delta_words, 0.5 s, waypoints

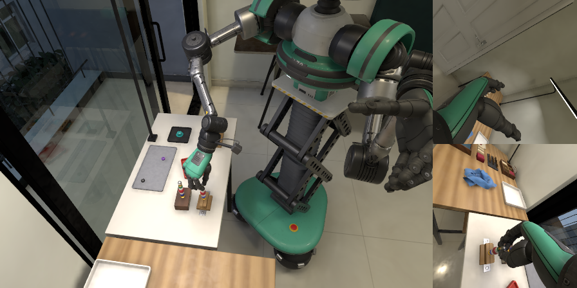R -82 797 574, 3 100 4, -66 5 -75, 3, tips 15 37 124, 25 55 126, 6 56 125, -10 40 62, -21 40 56. L 215 300 283, -93 -6 -36, -32 -31 89, 96, tips 15 12 123, 21 -106 124, 4 -106 125, -13 -107 122, -28 -104 102. Camera 912, -3 72 69, 100 4 0

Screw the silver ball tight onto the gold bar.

R right 1 up 1 near 1 cw 26 close 3t503518493i497490496m500492496r500501495l500501497 L right 0 tipaway 0
